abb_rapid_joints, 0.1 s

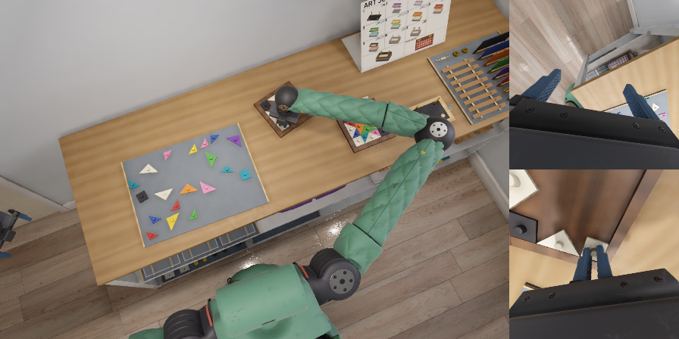R joints 117 62 -120 116 -81 80 -87, 683 -351 826, 0 0 -100, -68 -73 0, 11. L joints 132 87 -106 109 -79 114 -108, 559 631 1044, 0 0 -100, 74 -67 0, 110. Torso joints 461. Camera 102 7 2222, 30 -12 -95, -38 -92 -1
T_ROB_R: MoveAbsJ [116.8,62.0,-119.6,115.8,-81.5,79.5,-87.2], vmax, fine, tool0;
T_ROB_R: g_MoveTo 10.6;
T_ROB_L: MoveAbsJ [132.3,87.2,-105.7,109.1,-79.0,114.0,-108.2], vmax, fine, tool0;
T_ROB_L: g_MoveTo 110.0;
Set_torso [460.7];

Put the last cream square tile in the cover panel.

T_ROB_R: MoveAbsJ [116.7,61.9,-119.6,116.0,-81.5,79.4,-86.6], vmax, fine, tool0;
T_ROB_R: g_MoveTo 0.0;
